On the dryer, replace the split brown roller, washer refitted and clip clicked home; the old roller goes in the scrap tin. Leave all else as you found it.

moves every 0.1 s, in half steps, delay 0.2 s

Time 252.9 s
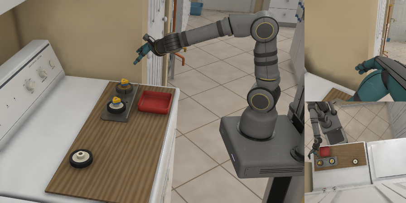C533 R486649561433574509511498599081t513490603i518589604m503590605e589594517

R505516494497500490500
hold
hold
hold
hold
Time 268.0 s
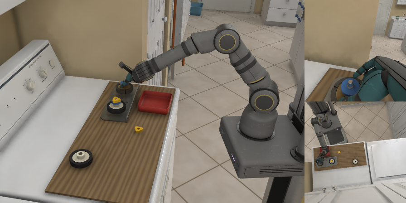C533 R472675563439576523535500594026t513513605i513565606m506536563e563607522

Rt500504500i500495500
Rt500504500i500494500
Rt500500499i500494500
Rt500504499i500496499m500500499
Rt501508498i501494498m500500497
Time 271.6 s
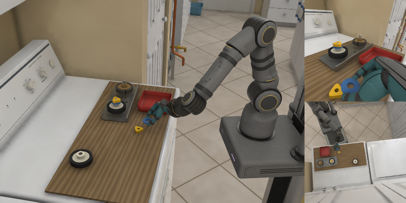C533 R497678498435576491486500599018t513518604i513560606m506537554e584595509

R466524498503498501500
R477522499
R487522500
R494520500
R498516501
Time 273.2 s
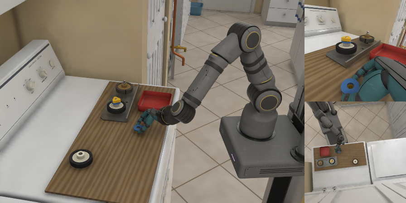C533 R489684497435576492485498599021t512516604i513562606m506537554e575599508

R498422507t500487500i500513500m500500505
R498422520t500490500m500500505
R495428537500502500500m500500505
R492442561500514500500
R490458583499526498500
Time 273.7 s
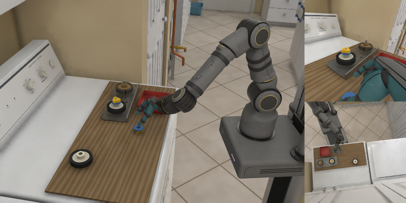C533 R489671499435576492485498599039t512504605i513575606m506537559e584595509

R487474605499534498500
R486486622499538498500
R485494633497538499500m500500501
R484498635497538499500
R484500635497538499500
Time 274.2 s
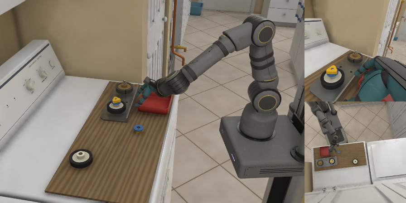C533 R487664521436576505507499600041t512503604i513576606m506537562e584595512

R484500635499538498500
R486504630500534500500
R488510621500526500500
R489516600500516500500
R493518578
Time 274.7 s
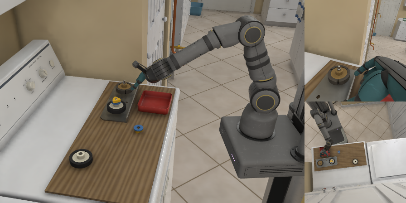C533 R484664546439577519530500595041t512503604i513576606m506537563e577598517

R496514547
hold
R499502509
hold
hold
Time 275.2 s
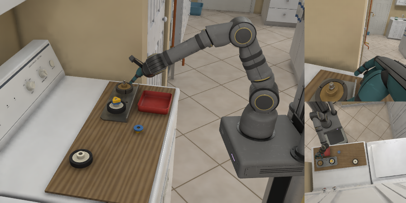C533 R483667559440577522535500594041t512503604i513576606m506537563e574599519

hold
hold
Rt500497500i502504500m499501509
Rt500492500i504509500m498511528
Rt500488499i505510499m499537540
Rt501489499i506509499m500549533
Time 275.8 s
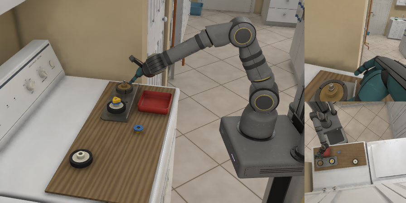C533 R483667559440577522535500594046t512500605i514580606m505537573e574599519

Rm501538517
Rm502523502
Rm501510499
hold
hold
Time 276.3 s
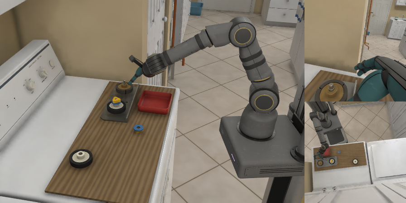C533 R483667559440577522535500594081t513490603i520589604m505587606e574599519

R489512504
R479526507
R470538511
R466542513
R464544513
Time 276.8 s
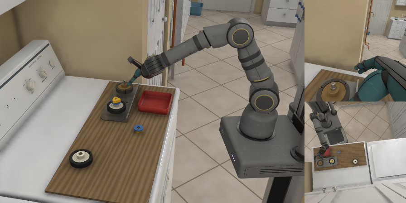C533 R480670560441577522535500594081t513489603i520589604m505589605e571601520

R464544513
R468542512
R472538511
R481526506
hold
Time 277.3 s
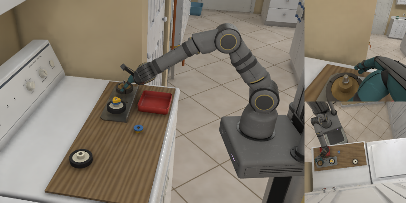C533 R473679562441577522535500594081t513489603i520589604m505589605e563607522

R496504501
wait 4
Rt500508501i500494501m500497500
Rt500510501i500492501m500495500
Rm500495500
Rt499506500i500495500m500495500
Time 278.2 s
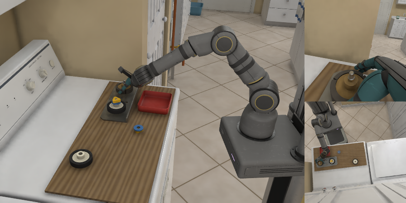C533 R472681563440577522535500594081t513493604i520585605m505588605e561609522

Rt499501500i499500500m500495500
Rm500495500
Rt500502500i500498500m500499500
Rt500510501i500495501m500498500
Rt501517501i500492501m500495500
Rt501521500i500490501m500492500
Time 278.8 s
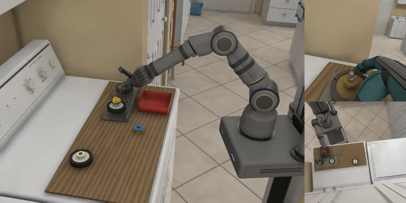C533 R472681563440577522535500594069t513500604i520581605m505582605e561609522

R501494502
R501478502
R501458502i499490501m500492500
R501444502
R500436500
R502434499
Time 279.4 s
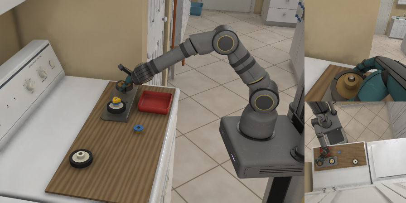C533 R472676563440577522535500594069t513500604i520581605m505582605e563607522

R511438495500502500500
R533450479
R559468461500504500500
R586484442500506500500
R606492429500508500500
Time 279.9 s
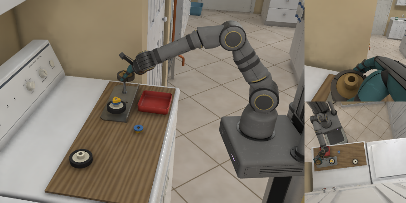C533 R478664559441577523536500593068t513500604i520581605m505582605e570602520

R616498422500508500500
R620504421499508498500
R615514424499508498500
R602526432
R582536447
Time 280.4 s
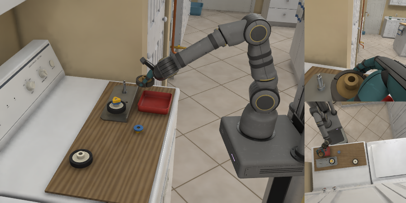C533 R499664544441577526540500592068t513500604i520581605m505582605e587594514

R560538463
R533528479499502498500
hold
hold
hold
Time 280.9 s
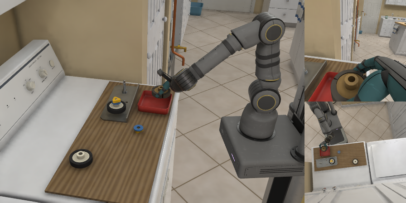C533 R511670537442577527542500591068t513500604i520581605m505582605e593593512

R500500500
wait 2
R483508507
R467518516
R462534518
R467546516
R480552508
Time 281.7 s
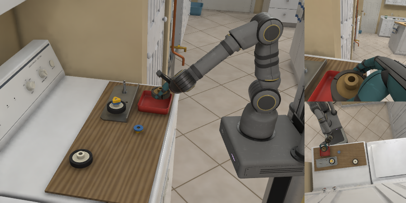C533 R508672538442577527542500591068t513500604i520581605m505582605e588594513

R489552505
R497544503t502519500
R499534503
R500520500
hold
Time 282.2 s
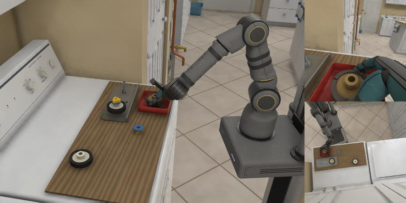C533 R505682540442577527542500591068t513500604i520581605m505582605e580596514

hold
hold
Rt501514500i499492501m500494500
Rt500505500i500497500m500498500
Rt500499500i500501500m500501500
R499494503t500499500m500502500
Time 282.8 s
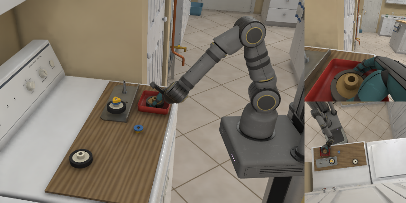C533 R505684539442577527542500591069t513500604i520581605m505582605e579597514

R501476502t500498500i500502500m500502500
R500454500t500498500i500502500m500503500
R499434498t500494500i500505500m500505500
R497424497t500493499i500505499m500505500
R490424488500498500500m500503500
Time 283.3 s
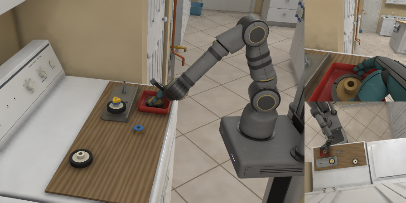C533 R505678539442577527542500591078t513495604i520585605m505586605e583595513

R482430476500494500500
R470448459501482502500t500499500
R459464444501470502500
R448480426501458502500
R440490414499454503500
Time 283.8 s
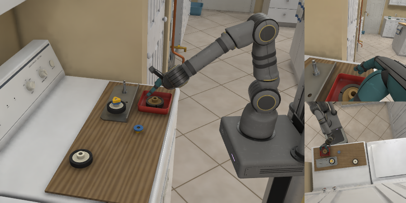C533 R501665533440577522535500594081t513490603i520585606m505589605e589594512

R435496407499452504500
R434498403499452504500
R434500403499452504500
R432500402499452504500
R432500402499452504500
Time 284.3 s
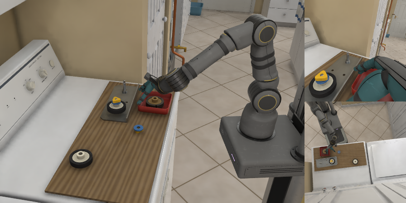C533 R488664514434576501502501600081t513490603i520585606m505589605e585595511

R432500402499452504500
R432500402499452503500
R430500404497452503500
R430500404497452505500
R430500404497452505500
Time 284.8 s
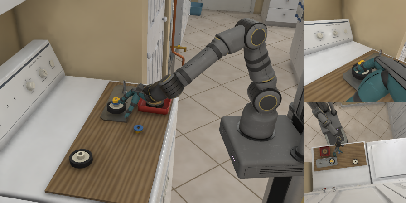C533 R472664490437574476466501594081t513490604i520585606m505589605e577598510

R433502406499452504500
R436506411499454504500e446534500
R441518418499464504500
R445530425499476503500
R456538438
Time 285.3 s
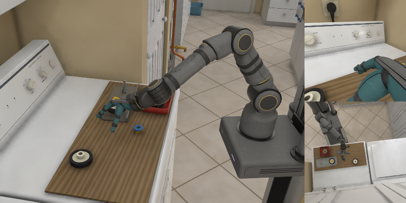C533 R460665472445573459440500580081t513490604i520585606m505589605e566604509

R467540454498494501500
R479528473
R490516488
hold
hold
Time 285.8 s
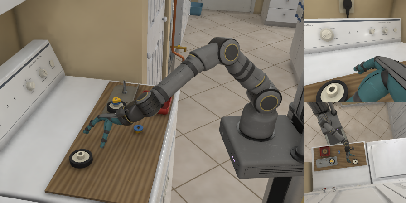C533 R454671463447572455436500577081t513490604i520585606m505589605e558611505

hold
hold
R491512497t500499500m500501500
R482524489
R473536481
R470540478
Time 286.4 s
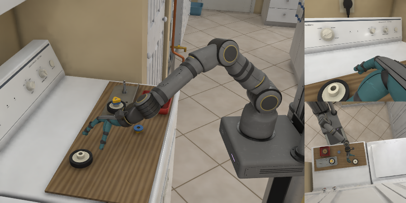C533 R452674462447572455436500577081t513490603i520585606m505589605e557613505

R468542479
R468542479
R471540480
R476536482
R484524488
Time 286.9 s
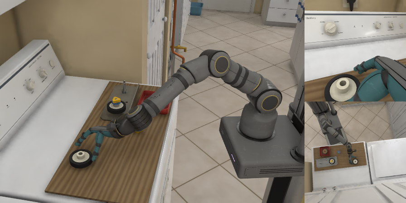C533 R446682457447572455436501577081t513489603i520585606m505589605e550622501

hold
hold
Ri500504499
hold
hold
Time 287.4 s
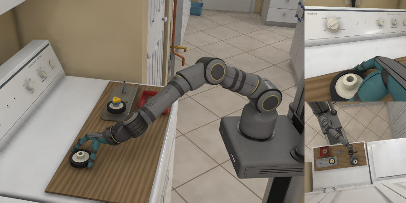C533 R444685456447572455436500577081t513489603i520586605m505589605e548626499

Rt500509501i500495500m500495500
Ri500495501
Rt500508501m500495500
Rt500501500i501504499m500495500
Rm500495500
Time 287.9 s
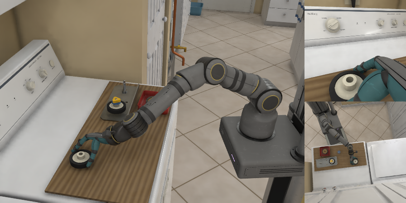C533 R444685456447572455436500577075t513496604i520582606m505585605e548626499

Rm500495500
Rm500495500
Rt500505501m500499500
Rt500512501i499496501m500496500
Rt500519501i499493502m500493500
R498488501t500518501i499493502m500491500
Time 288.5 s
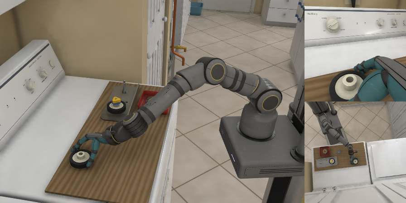C533 R444685456447572455436500577072t513499605i520585606m506581605e548626499

R499470503t500517501i500493502m500489500
R499452503
R501440502
R501436504t501517500i499495501
R502434506
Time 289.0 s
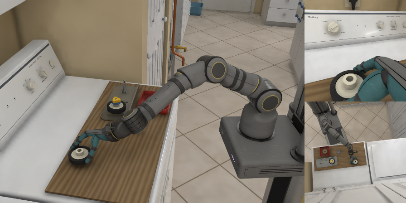C533 R444679456447572455436500577070t513499605i520583606m505581605e549624500

R507438515
R512444526500502500500
R521452546500510500500
R531460566500522500500
R543474591500532500500
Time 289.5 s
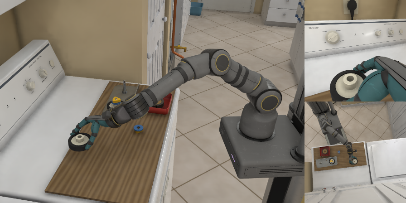C533 R445667459446572456437500578070t513500605i520583606m505581605e553618503

R551486610500538500500
R557494621500540500500
R558498626500540500500
R559500628502540499500
R560502630502540499500
